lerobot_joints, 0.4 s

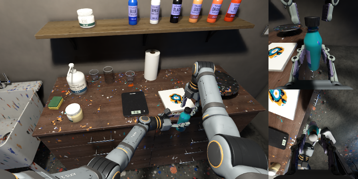R joints 62 -16 36 -8 -99 -130, 655 -55 1083, 0 0 -100, -60 -80 0, 51. L joints 26 -9 47 -96 47 -105, 655 -54 987, 57 -81 -17, -82 -58 -1, 48. Torso joints 881. Head 21 42. Camera 135 30 1622, 69 27 -67, 36 -93 0
{"right_j1.pos": 61.6, "right_j2.pos": -16.4, "right_j3.pos": 36.3, "right_j4.pos": -8.0, "right_j5.pos": -98.5, "right_j6.pos": -129.8, "right_grip.pos": 48, "left_j1.pos": 25.6, "left_j2.pos": -9.3, "left_j3.pos": 46.9, "left_j4.pos": -96.4, "left_j5.pos": 47.3, "left_j6.pos": -104.8, "left_grip.pos": 45, "t1.pos": 881.0, "pan.pos": 21.1, "tilt.pos": 42.0}

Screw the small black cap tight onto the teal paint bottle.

{"right_j1.pos": 61.7, "right_j2.pos": -16.3, "right_j3.pos": 36.3, "right_j4.pos": -8.0, "right_j5.pos": -98.7, "right_j6.pos": -130.2, "right_grip.pos": 9, "left_j1.pos": 25.5, "left_j2.pos": -9.3, "left_j3.pos": 47.0, "left_j4.pos": -96.4, "left_j5.pos": 47.3, "left_j6.pos": -104.8, "left_grip.pos": 36, "t1.pos": 881.0, "pan.pos": 21.1, "tilt.pos": 42.0}
